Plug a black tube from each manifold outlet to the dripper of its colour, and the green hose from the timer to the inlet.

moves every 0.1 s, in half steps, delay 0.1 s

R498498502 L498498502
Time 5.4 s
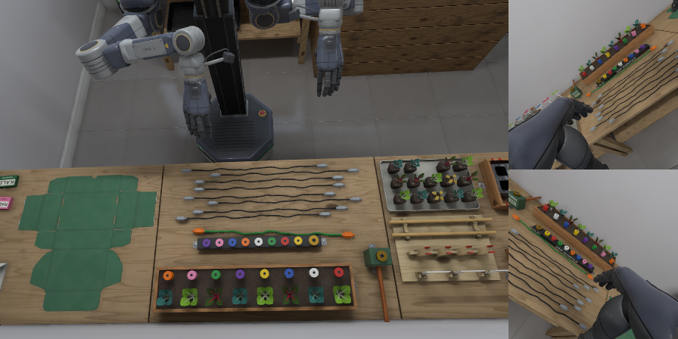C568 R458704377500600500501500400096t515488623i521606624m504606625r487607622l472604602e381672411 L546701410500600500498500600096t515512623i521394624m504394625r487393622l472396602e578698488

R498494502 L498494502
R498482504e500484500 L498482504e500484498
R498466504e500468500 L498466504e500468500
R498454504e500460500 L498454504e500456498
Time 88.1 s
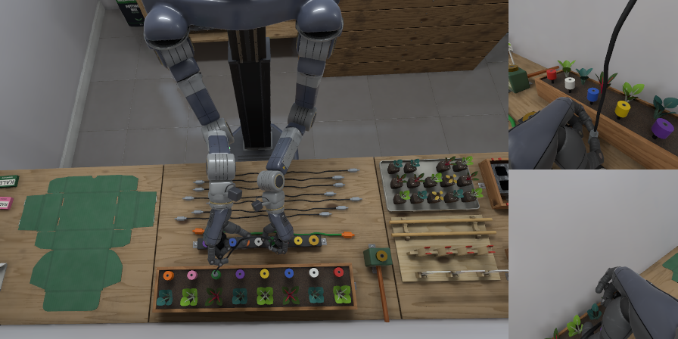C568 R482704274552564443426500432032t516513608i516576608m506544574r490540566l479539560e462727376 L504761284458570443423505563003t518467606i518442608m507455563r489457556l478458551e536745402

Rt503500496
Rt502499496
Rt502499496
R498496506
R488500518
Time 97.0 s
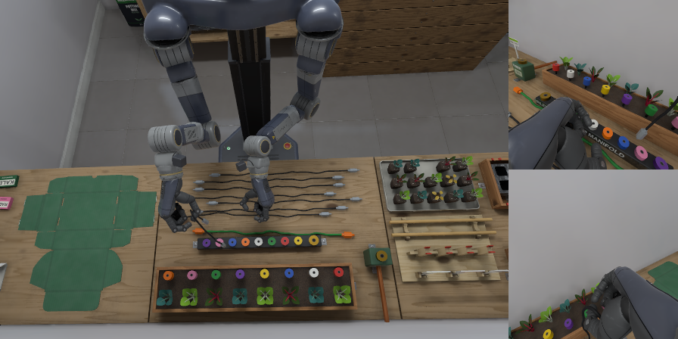C568 R454700294558567453437500422000t518537607i519556608m506543574r490540566l479539560e450733379 L487751311448566446428500570017t517476607i517430608m507457574r490460566l479461560e540747416

hold
hold
hold
Rt501500500
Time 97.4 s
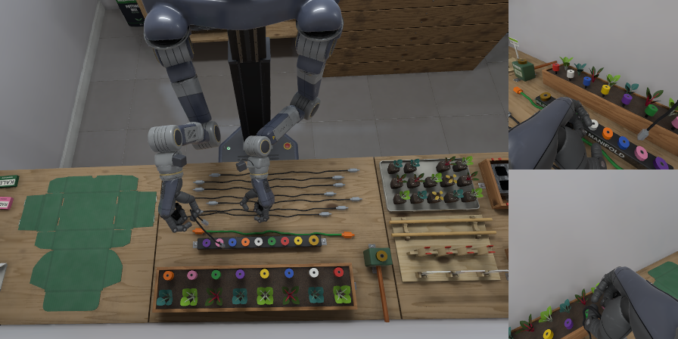C568 R454700294558567453437500422000t517538606i519556608m506543574r490540566l479539560e450733379 L488751311448566446428500570017t517476607i517430608m507457574r490460566l479461560e540747416

hold
hold
hold
hold
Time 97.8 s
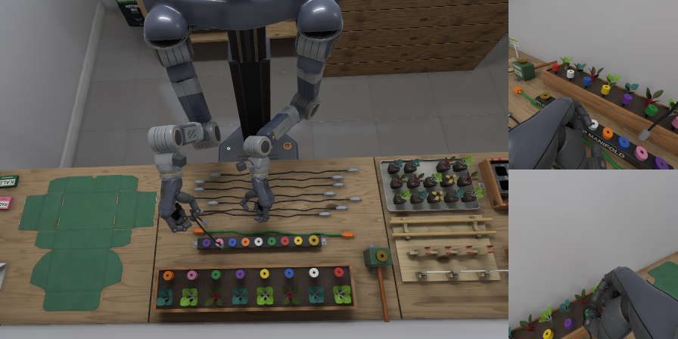C568 R454700294558567453437500422000t517538606i519556608m506543574r490540566l479539560e450733379 L488751311448566446428500570017t517476607i517430608m507457574r490460566l479461560e540747416

hold
L486504488498504500500
Rt501499500 L470510472498506500500
R500498502 L457516457498508500500
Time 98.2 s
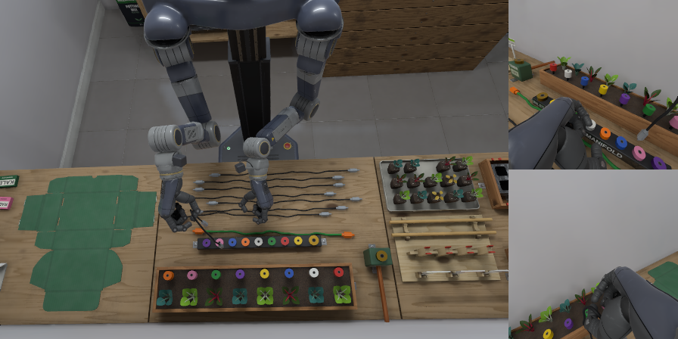C568 R454700294558567453437500422000t518538606i519556608m506543574r490540566l479539560e450733379 L484752308446566447430501571017t517476607i517430608m507457574r490460566l479461560e538747413

L447518447498510498500
L439520439498512498500
L437522439498512500500
Rt499501500 L441520445498508500500
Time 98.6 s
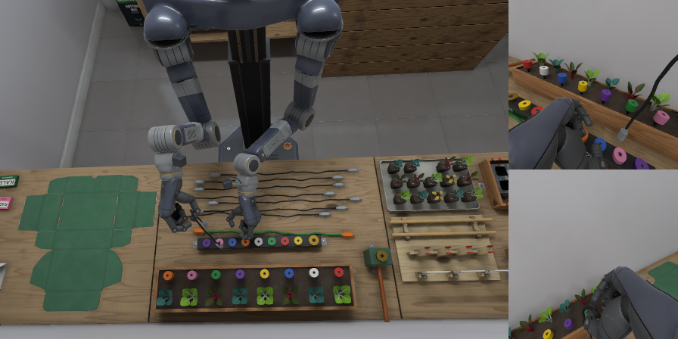C568 R454700294558567453437500422000t518537606i519556608m506543574r490540566l479539560e450733379 L473756296443566450435502576017t517476607i517430608m507457574r490460566l479461560e534745404

L447518455
L456512467500502500500
L470508480
L486504490
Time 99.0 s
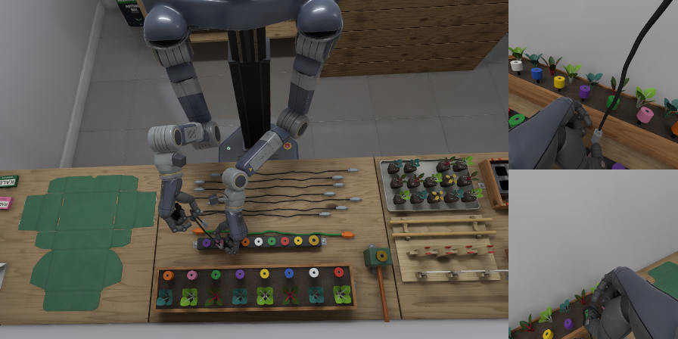C568 R453700294558567453437500422000t517538606i519556608m506543574r490540566l479539560e450733379 L462760287442566452438502578017t517476607i517430608m507457574r490460566l479461560e527740393

hold
hold
hold
hold
Rt501500500 L498498502t500496500i500504500
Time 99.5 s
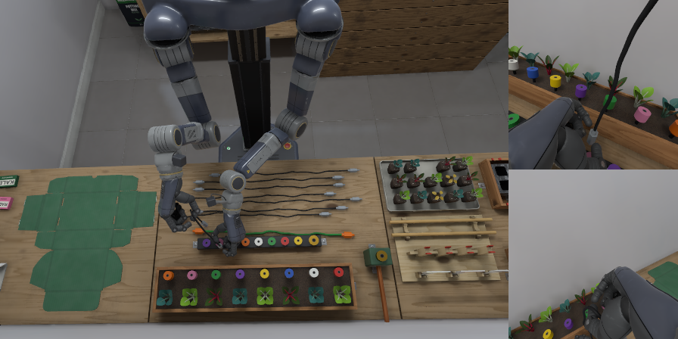C568 R454700294558567453437500422000t517538606i519556608m506543574r490540566l479539560e450733379 L461761286442566452438502578017t517476607i517430608m507457574r490460566l479461560e526739391

L496498502t500488500i501512500
Lt500493498i501506498m500500499r500500499l500500499
Lt500501500i500502500m499500500r499500500l500500499
Lt500496500i500504500r500500501l500499500
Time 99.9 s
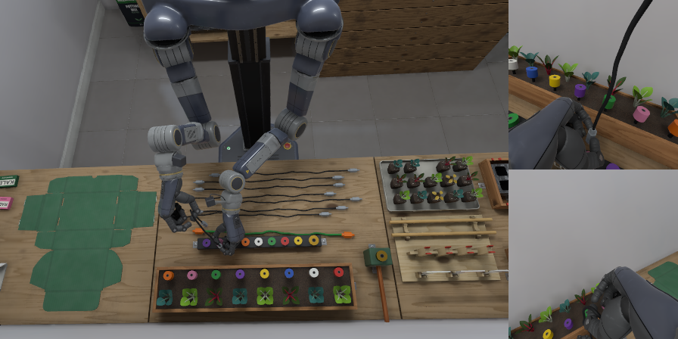C568 R453700294558567453437500422000t518538606i519556608m506543574r490540566l479539560e450733379 L460761286442566452438502578006t517468606i518438607m506457574r490460566l479461559e525739391

Lt501497498i502509497m500500499r500500499l500500499
Lt501500500i500503500m500500501r501500500l500500501
Lt501499498i501503498m500499500
Lt501488494i502510494m500500498r500500498l500500499
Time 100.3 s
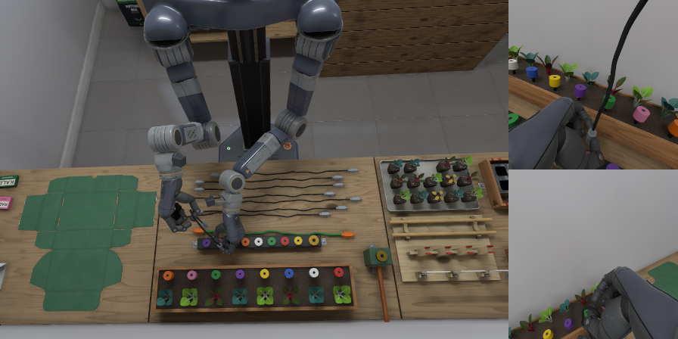C568 R454700294558567453437500422000t518538606i519556608m506543574r490540566l479539560e450733379 L460761286442566452438502578004t518468606i518441607m506457574r490460566l479461559e525739391

Lt502479488i504518488m500500497r499500497l501500497
Li503519488m500500497
Lt502480489m500500497r500500497l501499497
Lt502482490i503518489m500500497r500500497
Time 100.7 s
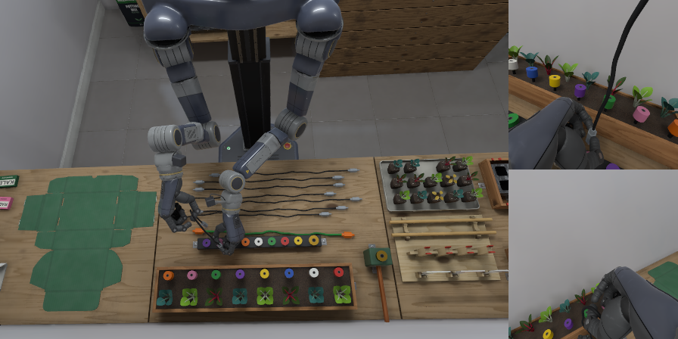C568 R454700294558567453437500422000t518538606i519556608m506543574r490540566l479539560e450733379 L460761286442566452438502578002t518466606i519442608m506456570r490460562l479461557e525739391

Lt502484491i503516490m500500497l500500498
Lt501486492i502514492m500500497r500500497l500500498
Lt501488493i502512493m500500497l500500498
Rt499500500 Lt500489494i502510494m500500497r500499497l500499498
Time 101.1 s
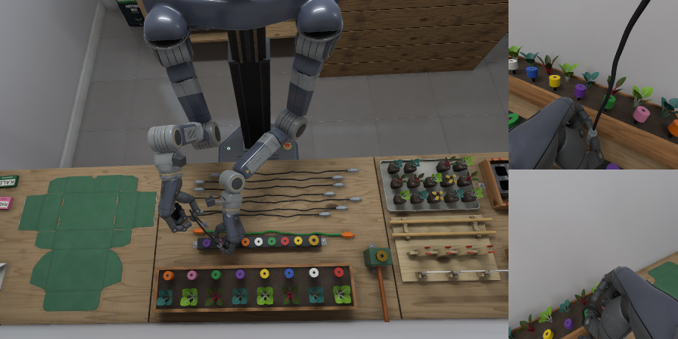C568 R454700294558567453437500422000t518538606i519556608m506543574r490540566l479539560e450733379 L460761286442566452438502578002t518467606i518442608m506456567r490460559l479460554e525739391

Lt500490495i502509495m500500497l500499498
Lt501491495l500499498
Lt501492496i502508495m500499498r500499499
Ll500499499
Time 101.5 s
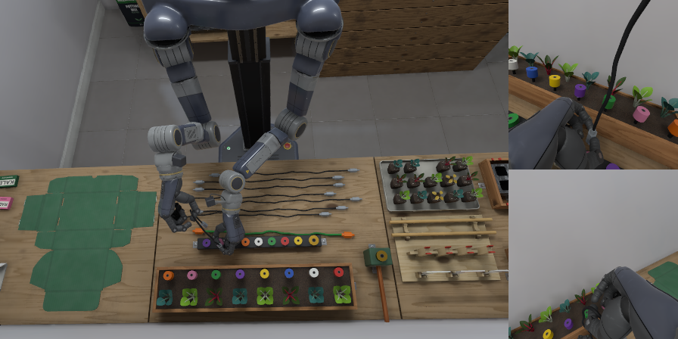C568 R454700294558567453437500422000t517538606i519556608m506543574r490540566l479539560e450733379 L460761286442566452438502578002t518466606i519442608m506456564r490459557l478459552e525739391

Rt501500500 Lt500493496i501507496r500499499
L504496502500500498500r499499499
L518490506504502492500r499498499
L536482510508506486500
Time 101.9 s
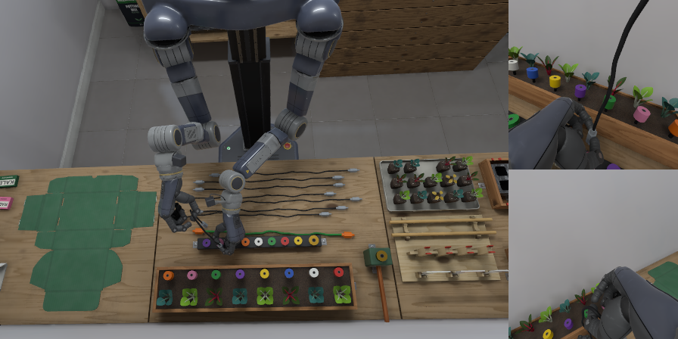C568 R453700294558567453437500422000t517538606i519556608m506543574r490540566l479539560e450733379 L461760286443567452438503578003t518466606i519442608m506455563r490458556l478458551e525739391

R504498504 L554476515512508480500
R506498504 L564472517516510476500
R506498504 L568468519518512472500
R506500504 L568464519518512470500t500492496i501508495
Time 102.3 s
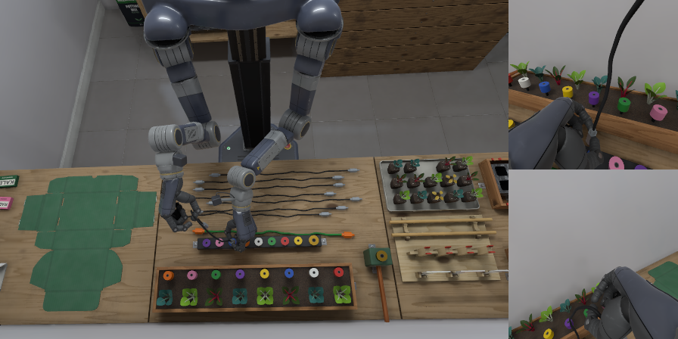C568 R454700294558567453437500422000t518538606i519556608m506543574r490540566l479539560e451733379 L475755290454582465445504583003t518466606i519442608m506455563r490457556l478458551e530740391

R506500504 L568462519516510468500
L568460519514510468500
R506498504 L566458519514510468500
R508500504 L564458519514510466500
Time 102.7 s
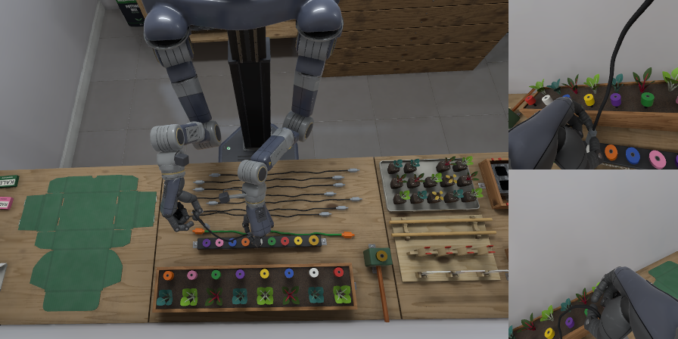C568 R455700295558567453437500422000t518538606i519556608m506543574r490540566l479539560e451734379 L489748294470592476452507587003t517466606i518442608m506455563r490457556l478458551e531739389

R510500504 L562454519512510466500t501492496i502509495
R510500504 L562452519510510466500
R510498506 L560448519508508464500
R512500506 L554446519506508464500e514484470
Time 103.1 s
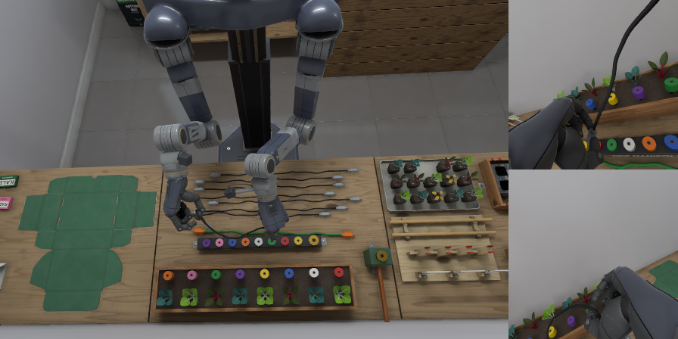C568 R457701295558567453437500422000t518538606i519556608m506543574r490540566l479539560e451734380 L506737299497599487461511591003t518466606i519442608m506455563r490457556l478458551e533736382

R514500506 L550442519502508464500
R516500506 L548438519500508464500
R518502506 L546434519498508464500
R522504506 L546428519494508464500
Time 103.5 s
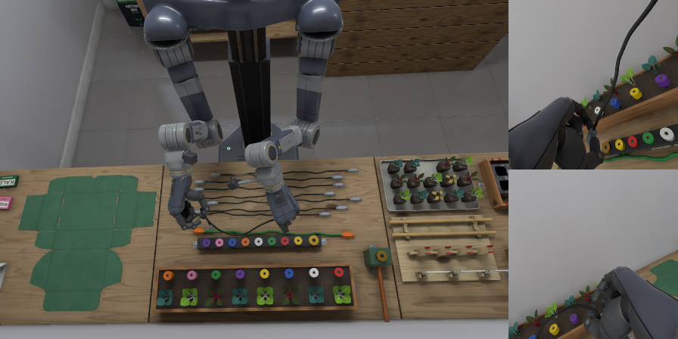C568 R460701296558567453437500422000t518538606i519556608m506543574r490540566l479539560e452734381 L516726302520597487469519593003t518466606i519442608m506455563r490457556l478458551e535733378

R528504508 L546424519490508466500
R530506510 L546418519488508468500
R536508510 L546414519484508470500
R542510511500498500500 L546412519480508472500
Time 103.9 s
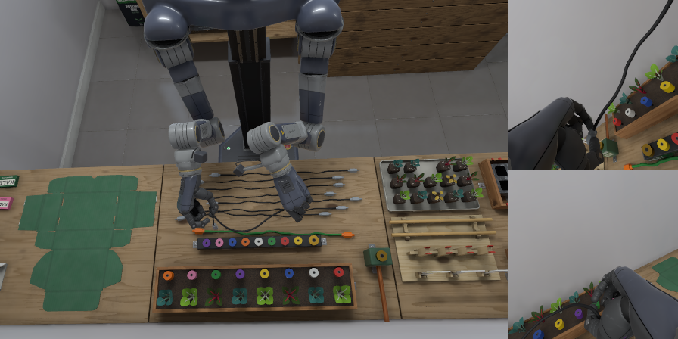C568 R466703297558567453437500422000t518538606i519556608m506543574r490540566l479539560e453735383 L527708305543588478481532593003t518466606i519442608m506455563r490457556l478458551e539730374

R550514513 L544408519476506478500
R554520513500498500500 L540404517472506482500
R564530515500496500500 L532404514472506486500e524478478
R572542517498496500500 L526402512474506490500e522470472
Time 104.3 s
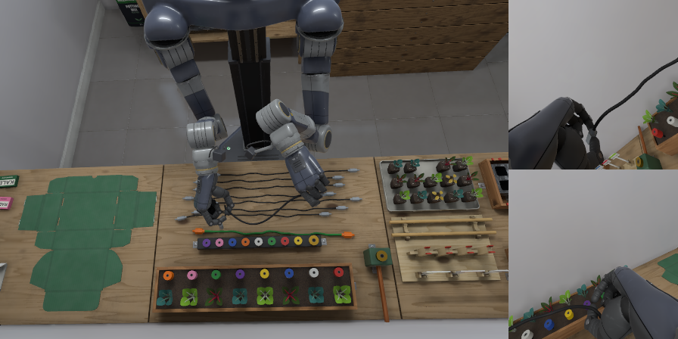C568 R478707299558567454438500421000t518538606i519556608m506543574r490540566l479539560e455737387 L537687308555574460493551585003t518466606i519442608m506455563r490457556l478458551e544728371

R578552517498496500500 L522402510474506494500e514464468
R580558519500496500500 L516404508476504498500
R580562519500496498500 L510408506478504500500
R578564519498496498500 L506412506480504500500
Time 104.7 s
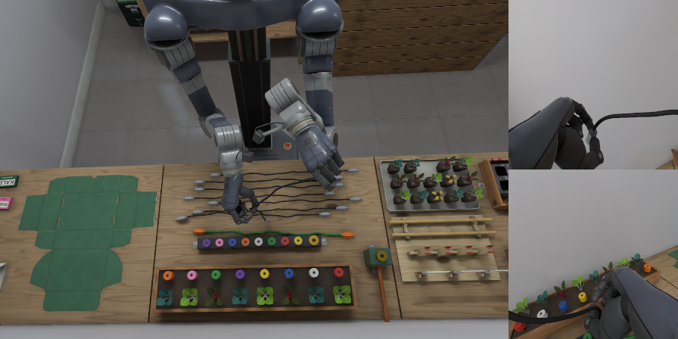C568 R497720303560567456441500419000t518538606i519556608m506543574r490540566l479539560e455742397 L541663310556562444498568573002t518466606i519442608m506455563r490457556l478458551e547717362

R574562517 L504418506482504500500
R566558517500496500500t499500500 L502426504484504502500
R554548515 L502442502488502502500
R540534511500498498500 L500458502490502502500
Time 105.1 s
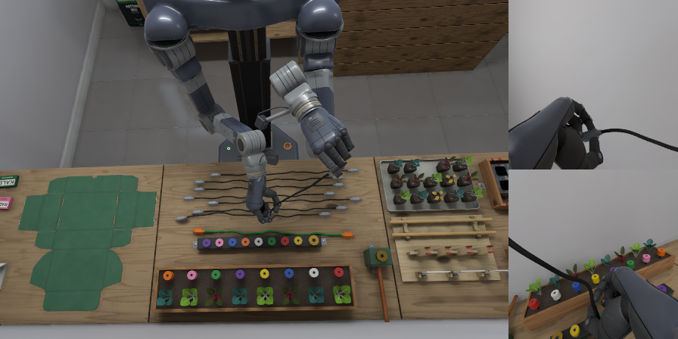C568 R511732307561567457443500418000t518538606i519556608m506543574r490540566l479539560e454743401 L542649310554556437500575566002t517466606i519443607m506455563r490457556l478458551e546710357

R522518506 L498478504
L498492504
hold
Li501508496
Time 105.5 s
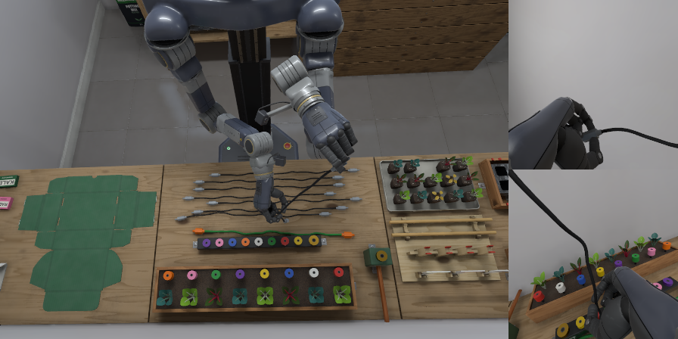C568 R515736307562566458443500418000t518538606i519556608m506543574r490540566l479539560e454743402 L542645310553554435500577563002t517466606i519443607m506455563r490457556l478458551e546707355

hold
Lt501492497
hold
R496498502 L498500502
